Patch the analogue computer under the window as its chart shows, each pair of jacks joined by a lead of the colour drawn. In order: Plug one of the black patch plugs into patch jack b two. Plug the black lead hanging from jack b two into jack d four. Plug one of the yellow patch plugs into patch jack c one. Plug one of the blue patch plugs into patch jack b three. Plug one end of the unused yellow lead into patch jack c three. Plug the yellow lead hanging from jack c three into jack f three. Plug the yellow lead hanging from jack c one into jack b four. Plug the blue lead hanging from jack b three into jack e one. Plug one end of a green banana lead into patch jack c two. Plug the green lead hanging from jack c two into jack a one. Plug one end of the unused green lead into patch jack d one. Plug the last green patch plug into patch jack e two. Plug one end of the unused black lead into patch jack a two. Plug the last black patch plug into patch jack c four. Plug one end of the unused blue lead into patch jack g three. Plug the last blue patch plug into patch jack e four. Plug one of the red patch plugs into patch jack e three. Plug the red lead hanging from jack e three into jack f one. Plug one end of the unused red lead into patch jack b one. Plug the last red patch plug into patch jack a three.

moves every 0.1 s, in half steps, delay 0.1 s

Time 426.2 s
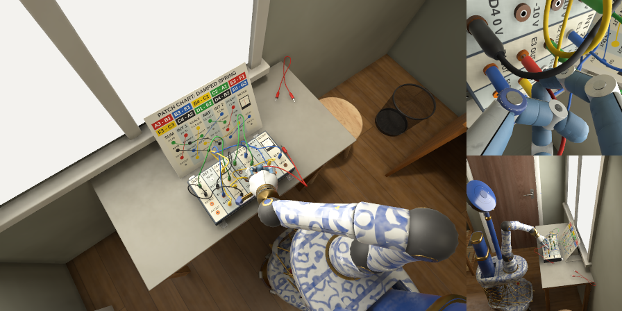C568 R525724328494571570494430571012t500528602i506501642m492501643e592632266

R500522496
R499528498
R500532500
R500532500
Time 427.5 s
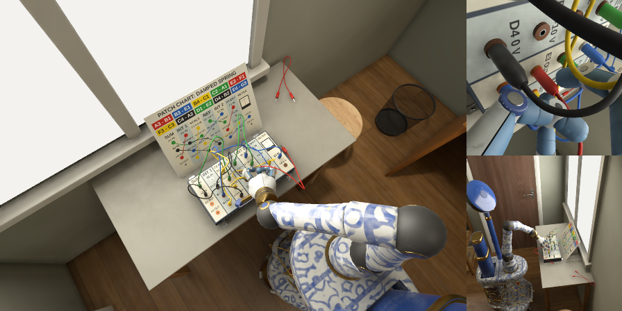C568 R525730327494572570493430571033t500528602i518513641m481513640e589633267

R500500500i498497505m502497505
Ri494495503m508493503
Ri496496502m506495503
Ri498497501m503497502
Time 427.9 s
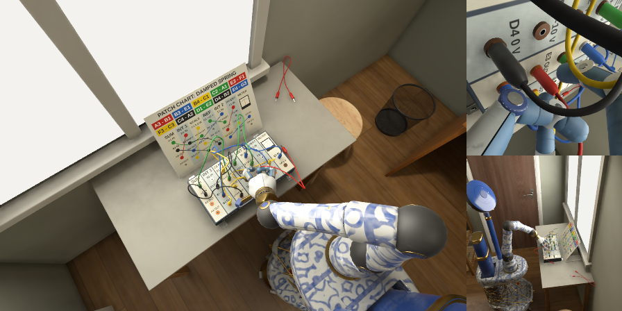C568 R525730327494572569493430571029t500528602i516511645m483511644e589633267

Rm501498502
Ri499499501
hold
R501498497
R502484484
R501466469
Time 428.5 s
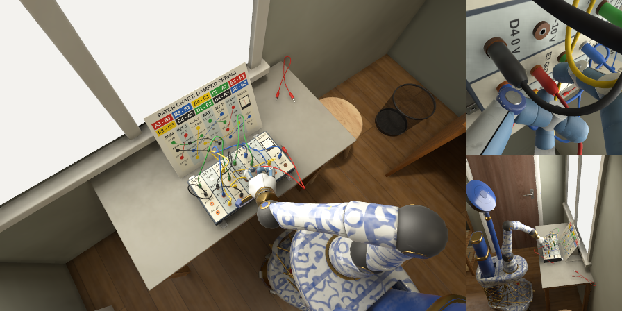C568 R525730327494572569493430571027t500528602i515509647m484510646e589632267

R504436454
R505408452
R506386460
R511374482
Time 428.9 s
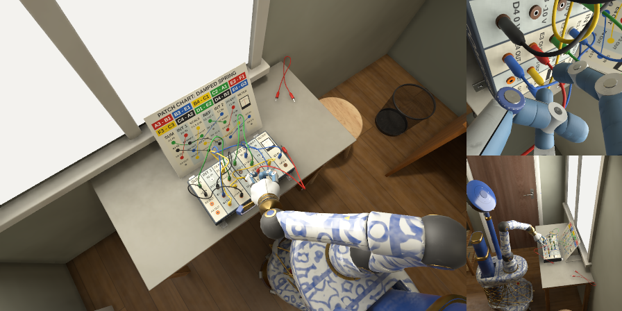C568 R526716318494572570493430571026t500528602i515509647m484509646e599631261

R534386518
R561406552
R582438579
R594466592
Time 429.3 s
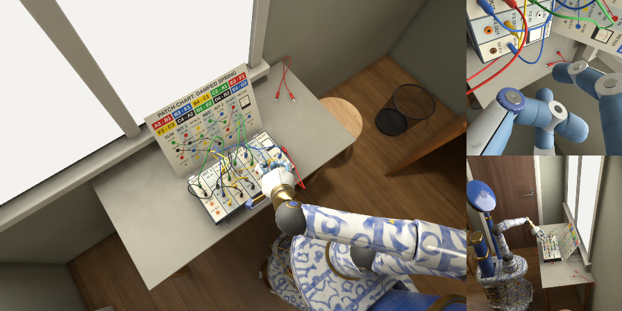C568 R535690323493572569493431572026t500528602i515509647m485509646e617632254

R589482591
R580488580e531506495
R560492561
R540494539
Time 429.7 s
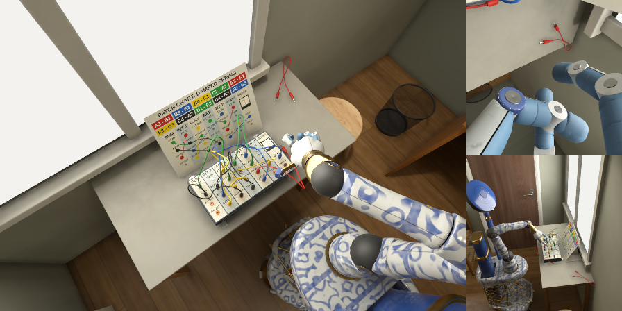C568 R554686342493572569493431572026t500528602i515509647m485509646e624633252

R520496520
hold
hold
hold
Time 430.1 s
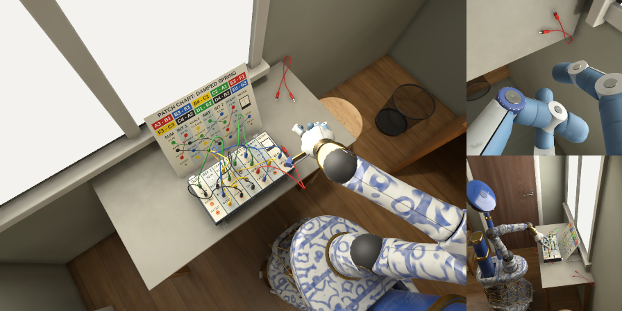C568 R557686346494572569493430571026t500528602i515509647m485509646e625634252

R499494507498508510500
R499492513492516521500
R500510520483530540500
R501534526477544556500
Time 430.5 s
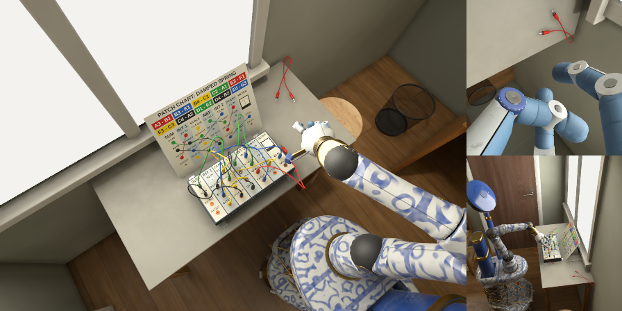C568 R557685347492573568503432573026t500528602i515509647m485509646e624633252

R501544530474554564500
R500546529469560567500
R500544529464562567500
R500544529463562563500
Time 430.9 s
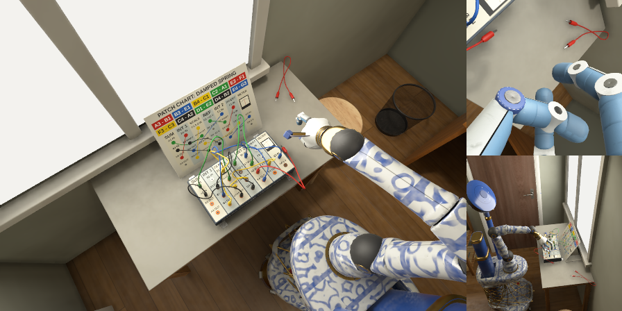C568 R557694353481580557558462572026t500528602i515509647m485509646e620632255

R499546527458562558500
R499546527457562556500
R501544526454564554500
R501544526450564551500
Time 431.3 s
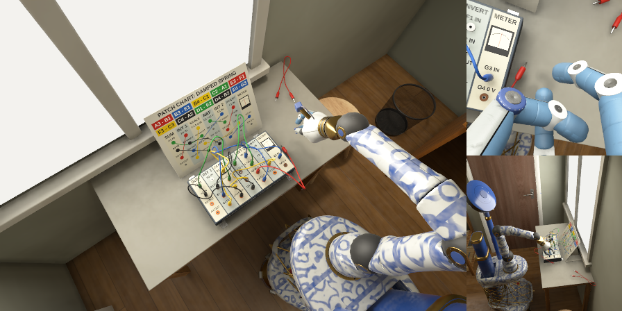C568 R556704359468584543591516537026t500528602i515509647m485509646e612631261

R499546527451564546500
R498546525452558539500
R497544523463544530500
R497546523474530520500
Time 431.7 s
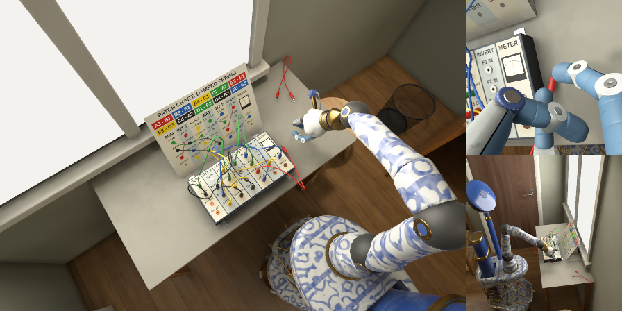C568 R556715365454585527581552474026t500528602i515509647m485509646e598632275

R499544513487514510500
R501538506
R501522502500500500500
hold
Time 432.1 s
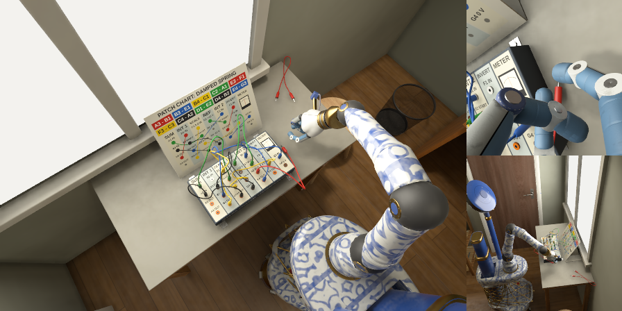C568 R556724367451584525575555462026t500528602i515509647m485509646e593634280

hold
hold
R500496500504494498500
R500492500507486497500
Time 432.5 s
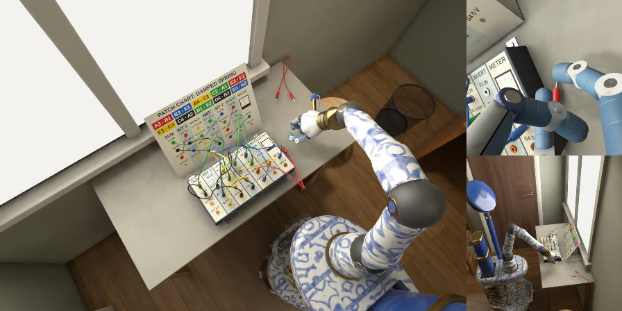C568 R556725368451584525575554463026t500528602i515509647m485509646e593634281

R500490500510474493500
R500490500515462489500
R500492500522446486500
R498492501526434484500
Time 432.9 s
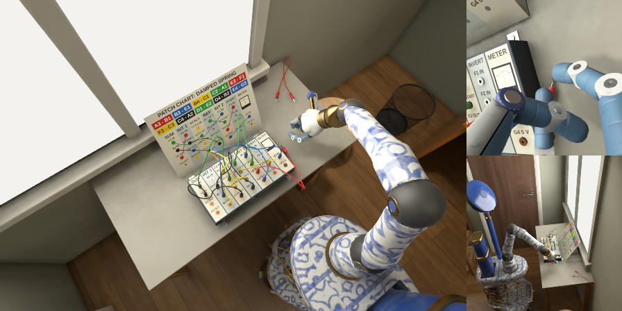C568 R556723368452585522583552482026t500528602i515509647m485509646e593634281

R498492501529426482500
R496494500532418483500e487508515
R496498500533416485500
R494500501532416488500
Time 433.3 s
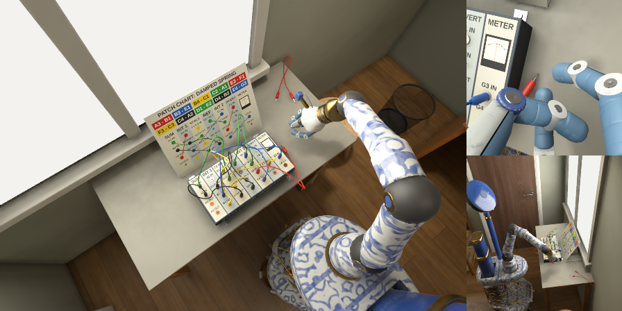C568 R555721367452587514583539540026t500528602i515509647m485509646e591635284

R493502499531416491500
R493504499532414492500
R494504501532414494500
R494504501531414497500
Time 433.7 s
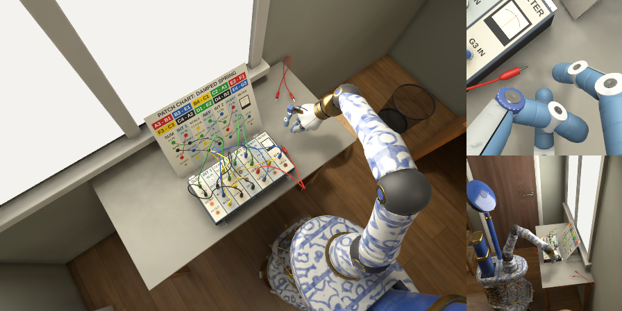C568 R554722367453588505541517589026t500528602i515509647m485509646e590637288

R495506498531412497500
R495506498530412499500
R494504501530414504500
R494506501531414506500
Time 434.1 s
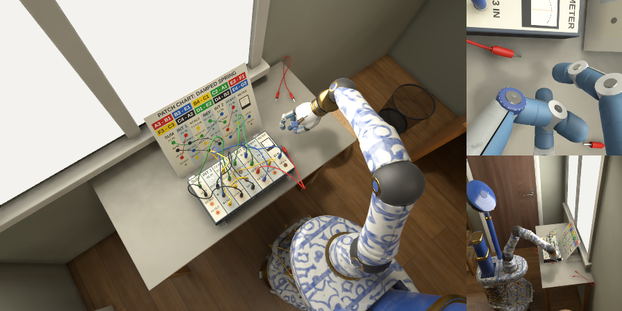C568 R552723366455589494469490594026t500528602i515509647m485509646e589639295

R495506498529414507500
R496506500530414508500
R496506500529414511500
R496506500528414514500e496512526
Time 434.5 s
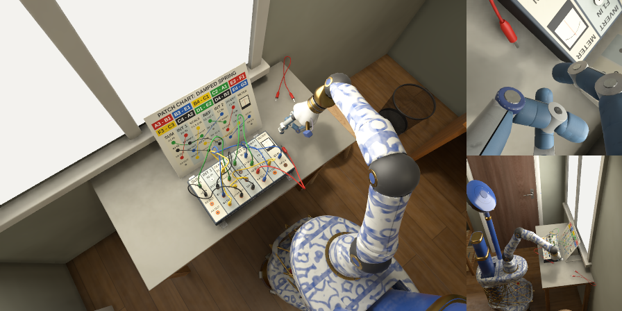C568 R551724366456589487424471559026t500528602i515509647m485509646e589641298

R496506500529414516500
R494506501528416518500
R496504500523426518500
R496506500520436515500
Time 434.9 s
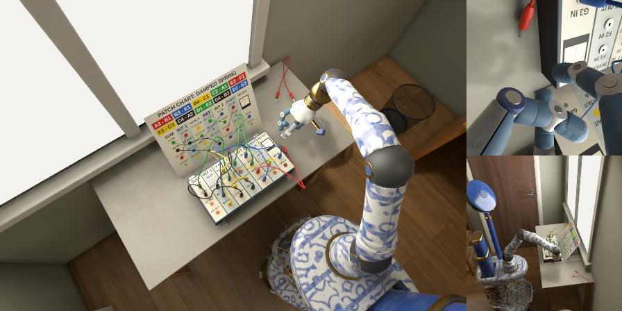C568 R550726366458588478411455494026t500528602i515509647m485509646e590644304

R495506498517450514500
R495508498512462512500
R495508498507478506500
R495512498503490503500
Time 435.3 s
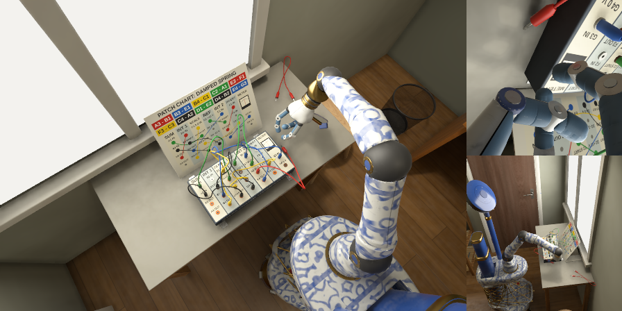C568 R549727365459587471428450453026t500528602i515509647m485509646e590646308

R495522498
R497530499
R498520501
hold
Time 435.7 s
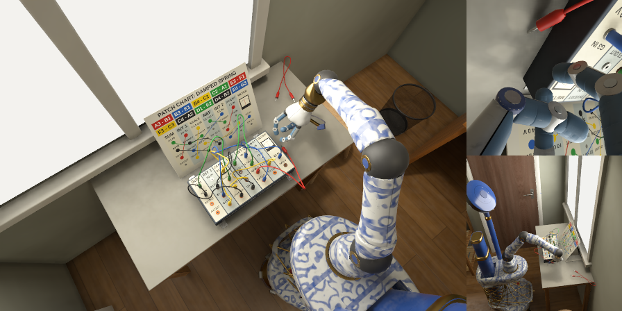C568 R548732365459586471429450450026t500528602i515509647m485509646e590647309

R500500500
hold
R500502500
R500514496
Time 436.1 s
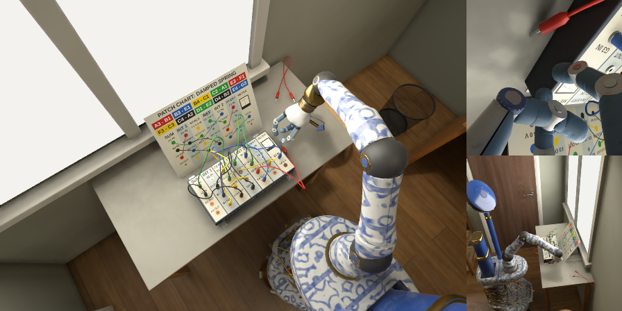C568 R548733365459587471429450450026t500528602i515509647m485509646e590648310

R501528493
R501538493
R501542493
R499540494
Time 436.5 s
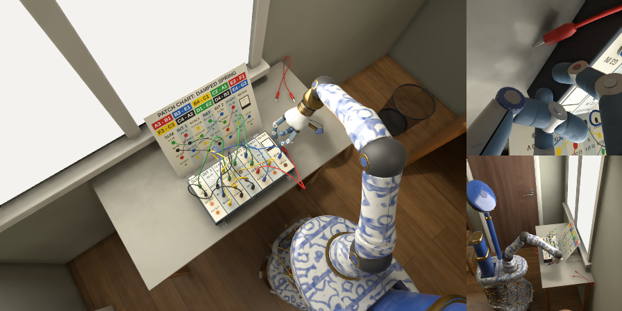C568 R548739364459586471429450450026t500528602i515509647m485509646e590649311

R501532497
R512518503
R527504507
R539500509e506502504
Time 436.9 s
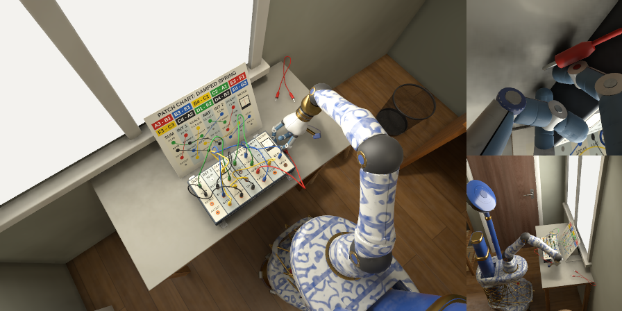C568 R550745364459586471429450450026t500528602i515509647m485509646e590650313

R540500511
R540500511
R540498511i501498499
R537498510
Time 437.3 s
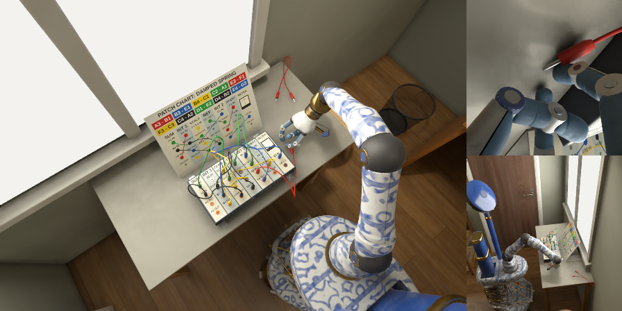C568 R559745366459586471429450451026t500528602i515509647m485509646e593650314

R532496508i501499500
R517482503
R502466499500498500500i500501500
R499458492504496498500i499501500
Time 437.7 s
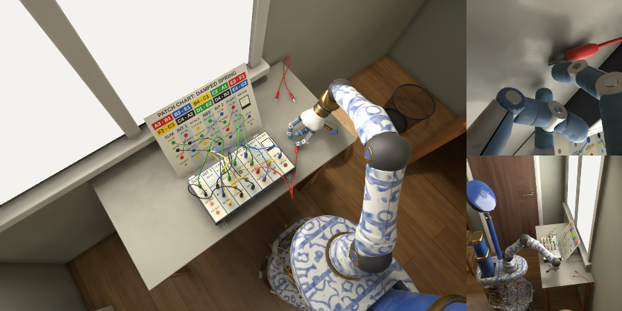C568 R564742367459587471429450450026t500528602i516508646m485509646e595649313

R501458487512490497500
R503466477532472492500
R504474470549452487500
R506476464556442479500
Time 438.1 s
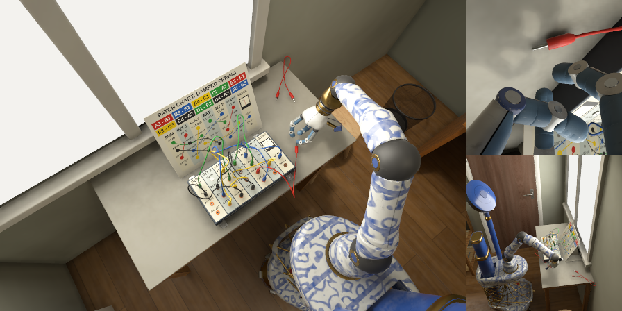C568 R565735364466592481437463432026t500528602i515509646m485509646e595641300

R508480464554440474500
R508480464551438468500
R507482466547438463500
R504496474535448467500
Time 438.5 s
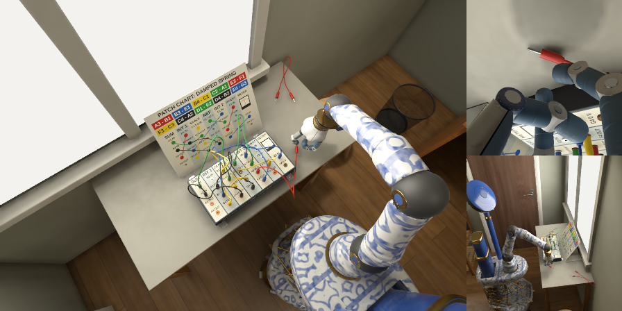C568 R567731357486599507468502405026t500528602i515509646m485509646e597634283

R502510484525462473500
R501510493513480485500
R501502497
hold
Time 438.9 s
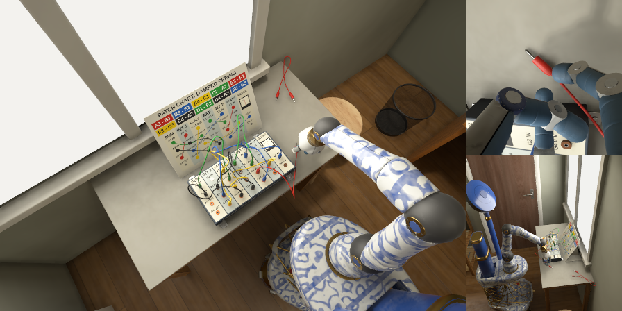C568 R568731354500597525500525403026t500528602i515509646m485509646e599632274

hold
R495516504500504500500
R491530509500508500500
R488536512500510500500
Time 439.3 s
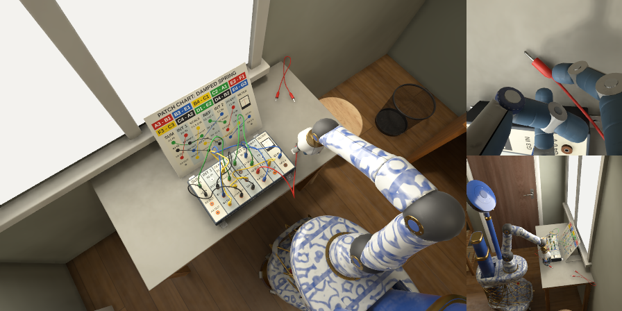C568 R567733354500597525498525403026t500528602i515509646m485509646e598632275

R488536512502512499500
R491538509502512499500
R494540505500510500500
R497538503501506502500
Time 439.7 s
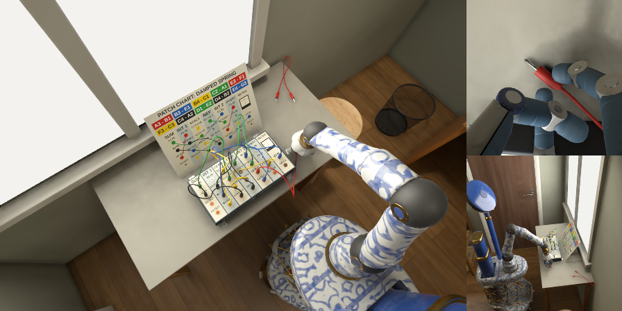C568 R565743357503597525489525404026t500528602i515509646m485509646e593634283

R499532503
R503528501500502500500i502503503m498502503
R502524504i505508506m496506506
Ri505512506m497509506
